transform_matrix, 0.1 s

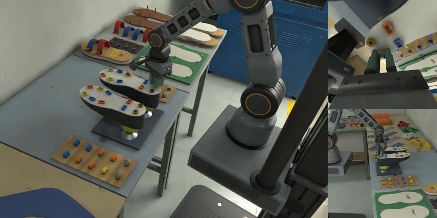R 439 18 168, -1 0 -100, 96 -29 -1, 17. Base. Camera -41 811 830, 36 -67 -65, -83 -55 10
matrix: 0.293 0.956 -0.007 0.439 0.956 -0.293 0.001 0.018 -0.001 -0.007 -1.000 0.168; gripper: 0.017
base: 0.000 0.000 0.000

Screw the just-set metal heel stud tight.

matrix: 0.294 0.956 -0.008 0.439 0.956 -0.294 0.000 0.017 -0.002 -0.008 -1.000 0.168; gripper: 0.032
